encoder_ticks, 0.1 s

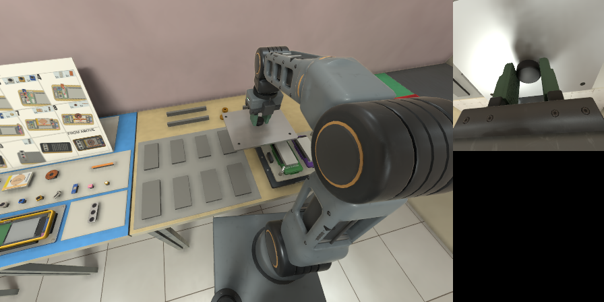R joints -3 1 109 0 70 -7, 432 20 136, 0 0 -100, 17 -99 0, 32. Torso joints 385. Base. Head -4 54. Camera 13 161 548, 58 -4 -81, -7 -100 0
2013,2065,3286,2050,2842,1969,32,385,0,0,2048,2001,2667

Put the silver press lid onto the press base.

2098,2005,3336,2047,2853,1887,0,385,0,0,2048,2001,2667
